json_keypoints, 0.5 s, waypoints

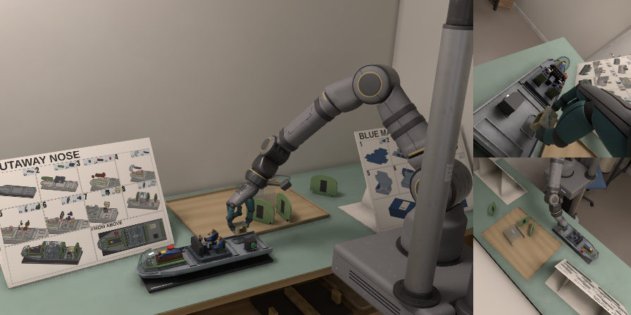R 407 311 79, 0 0 -100, 1 100 0, 16, tips 13 19 104, 13 59 105, 6 37 53. Base. Camera -670 864 710, 84 -42 -34, -44 -90 2
{"arm": {"points": [407.3, 311.2, 199.1, 407.1, 292.5, 79.2, 407.6, 328.8, 79.0], "thumb": [12.8, 19.3, 104.3], "index": [12.7, 59.0, 105.0], "middle": [5.7, 37.3, 53.0]}, "base": [0.0, 0.0, 0.000]}

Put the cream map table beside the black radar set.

{"arm": {"points": [405.3, 313.3, 185.0, 405.4, 302.3, 65.0, 405.5, 323.4, 65.0], "thumb": [13.6, 28.8, 102.2], "index": [14.4, 49.7, 102.9], "middle": [5.7, 36.9, 53.3]}, "base": [0.0, 0.1, 0.000]}
